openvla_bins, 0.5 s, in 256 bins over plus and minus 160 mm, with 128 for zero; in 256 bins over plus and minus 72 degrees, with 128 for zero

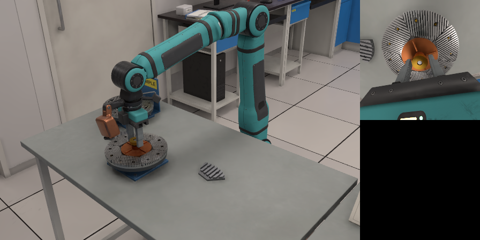R -147 66 1311, 4 88 47, 61 35 -71, 44. Camera 753, -4 -88 -46

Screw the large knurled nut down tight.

128 128 127 124 34 78 102
